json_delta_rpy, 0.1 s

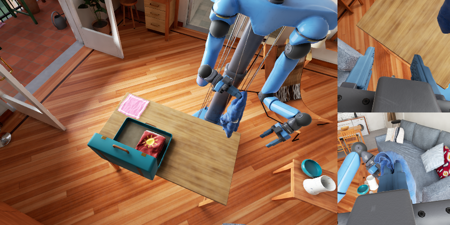R 421 9 601, 32 95 -7, 95 -31 4, 3. L 465 275 347, 48 -48 -74, -85 -47 -24, 61. Base. Camera 1084 -144 1310, -50 -17 -85, -38 92 4

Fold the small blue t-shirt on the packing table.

{"right": {"position": {"x": 11.0, "y": -7.2, "z": 0.5}, "rotation": {"roll": 0.4, "pitch": -0.2, "yaw": -3.2}, "grip": 0.00}, "left": {"position": {"x": -2.6, "y": -6.4, "z": -4.5}, "rotation": {"roll": -0.7, "pitch": 0.3, "yaw": 0.5}}}
